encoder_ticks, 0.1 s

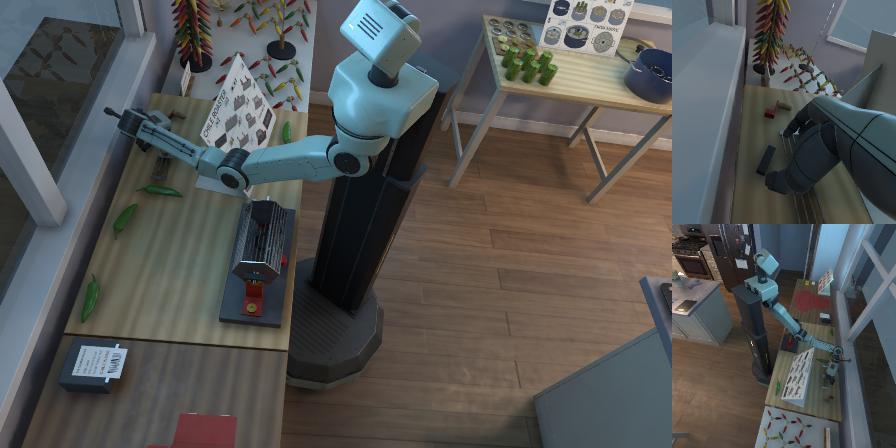R joints 74 46 54 -40 -89 102, 152 -740 69, 3 -31 -95, -99 -13 1, 46, tips 19 12 148, 20 101 150, 8 52 90, -14 49 80. Torso joints 600. Base. Camera 838 353 1352, -53 -25 -81, -59 79 15
2887,2569,2664,1594,1036,3205,46,19,12,148,20,101,150,8,52,90,-14,49,80,600,0,0,2048

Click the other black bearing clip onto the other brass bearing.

2888,2570,2639,1595,1062,3234,46,20,12,149,20,102,150,8,52,90,-14,49,80,600,0,0,2048
